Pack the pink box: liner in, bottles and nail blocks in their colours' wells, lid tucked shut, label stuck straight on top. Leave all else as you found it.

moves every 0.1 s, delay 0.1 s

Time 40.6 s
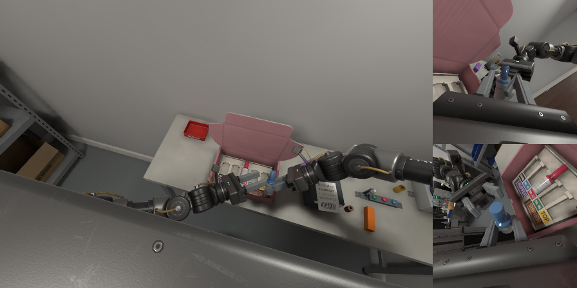C558 R546668311419557489534562570029e634585280 L542657316594493532523442422044e416640281 E515558

L520498507
L519499506e518501507
L515499505e515501507
L509499503e509500504
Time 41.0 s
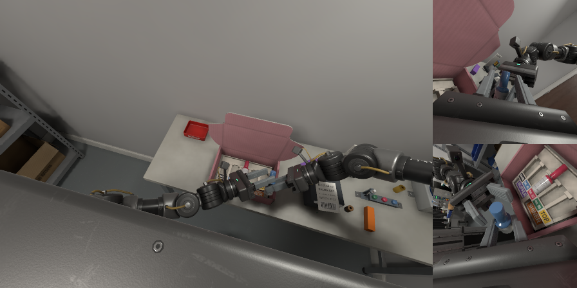C558 R546668311419557489534562570029e634585279 L549656318594493532523442422044e423641283 E515558

L503499501499500499500e504501501
hold
L499500500500500500460
L500500500500500500460
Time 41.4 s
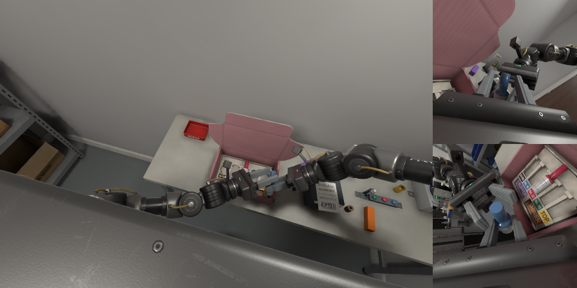C558 R546668311419557489534562570029e634585280 L550656319594493532522441422043e425641285 E515558

L500500500500500500460
L500500500500500500472
hold
hold
hold
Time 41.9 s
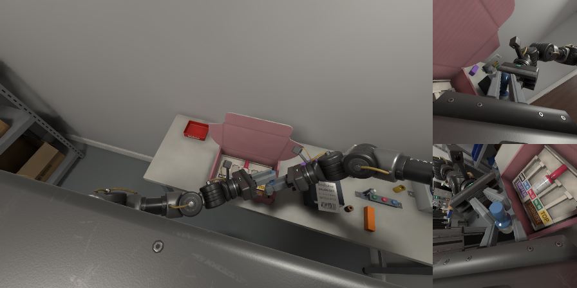C558 R546668311419557489534562570029e634585280 L550656319594493532522441422018e425641285 E515558

hold
R500499499500500500523
hold
L500500500
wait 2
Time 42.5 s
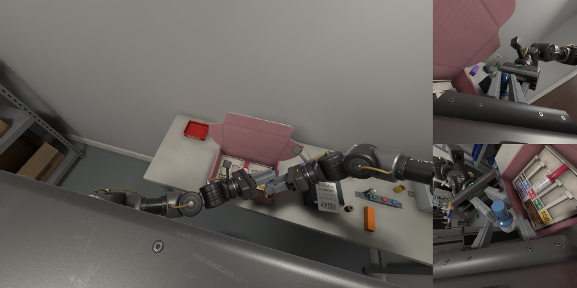C558 R546668310419557489534562570052e634585279 L550656319594493532523442422018e425641285 E515558

hold
R504498501 L498501502499500501500
R511493502 L494503506498499504500
R522486503501502499500 L489505511496498509500
R532479504501504497500 L483506513493496514500
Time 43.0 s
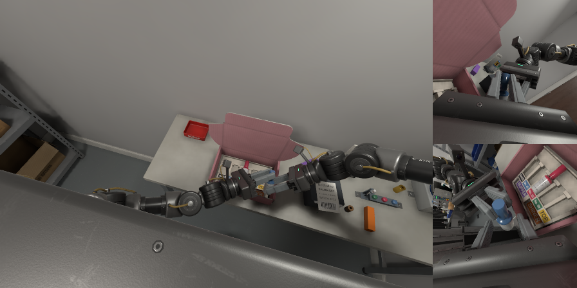C558 R549666311419557490535562570052e636582278 L549657320594497533525441423018e423641286 E515558

R541477506501509494500 L479511516491494520500
R546479508502516490500 L478519516490492526500
R553485508502523487500 L479526522490490530500
R562489508502527486500e529476454 L481531527490489533500
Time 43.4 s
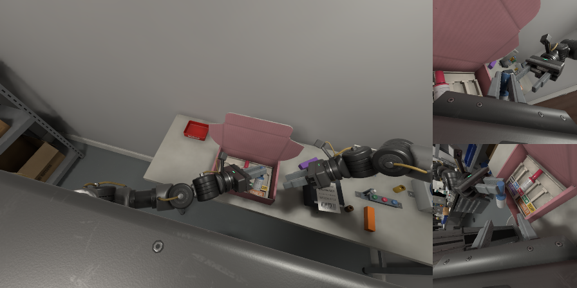C558 R562659313423563500547558567052e645575270 L542661326589523539544442432018e418638289 E515558

R569495506502528486504 L481533534490488533500
R572500505502527487500 L480531540490487533500
R572506504502526488500 L479529542490487533500e533491530
R571509504502525490500 L479525540491487532500e542494522
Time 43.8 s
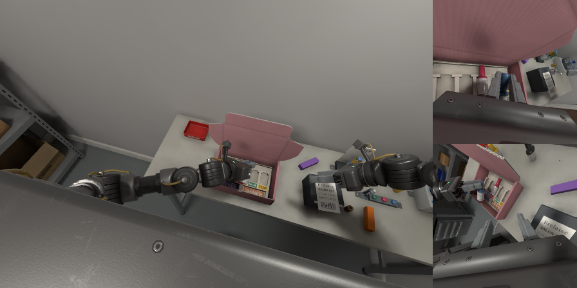C558 R588656316441576528578544545056e655567251 L534674339564562545576460448018e423636297 E515558

R571511503502524491500 L481523533492487530500
R571512503502524491500 L485522521493489525500
R571513504502524490500 L489519511494491520500
R571512506502524490500 L493515505496494514500
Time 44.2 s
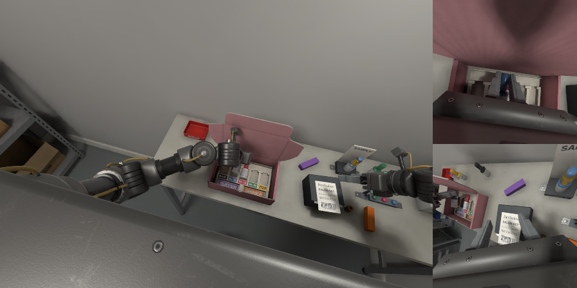C558 R616660317464581546593532517056e658566237 L527683352527585545593489465018e440634303 E515558

R571512510503525490500e501500493 L496509503498496508500
R571512514503526489500
R566513520504526488500 L499501500499499501500
R561515525505527486500
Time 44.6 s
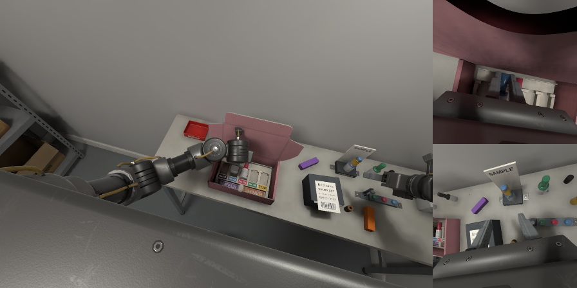C558 R644665321492583556597519485056e658567235 L525687353512590543596501471018e447634304 E515558

R549519526505524487500 L500500499500500500500
R536523525504520487500
R522522520503514490500
R511518515503509492500
